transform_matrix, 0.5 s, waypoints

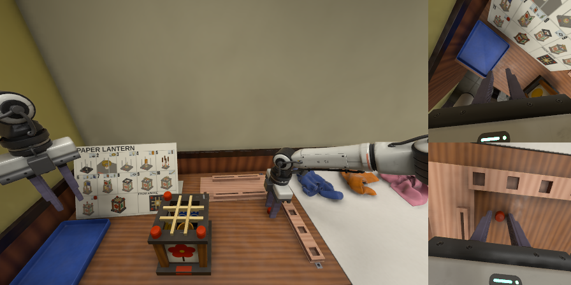R 491 -359 817, 0 0 -100, -97 25 0, 40. L 540 280 1026, -1 0 -100, 55 -84 0, 32. Base. Camera 157 -24 1374, 83 -23 -50, -27 -96 0
right matrix: -0.252 -0.968 0.002 0.491 -0.968 0.252 0.002 -0.359 -0.002 -0.002 -1.000 0.817; gripper: 0.040
left matrix: 0.835 0.550 -0.006 0.540 0.550 -0.835 -0.001 0.280 -0.005 -0.002 -1.000 1.026; gripper: 0.032
base: 0.000 0.000 0.000

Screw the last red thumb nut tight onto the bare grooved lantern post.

right matrix: -0.254 -0.967 0.003 0.491 -0.967 0.254 0.001 -0.359 -0.002 -0.002 -1.000 0.817; gripper: 0.031
